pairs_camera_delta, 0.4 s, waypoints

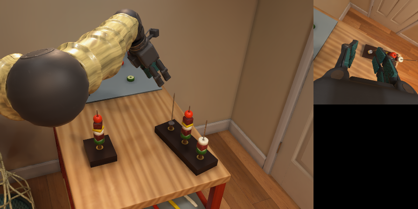R 2 -100 1089, 38 54 75, 57 51 -65, 52. Base. Camera 803, 5 -81 -59

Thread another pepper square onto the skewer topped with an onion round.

position x=-89 y=-43 z=+111 rotation rx=+0.3 ry=-0.7 rz=-0.3 | base forward=+0 left=+0 turn_left=+0.0
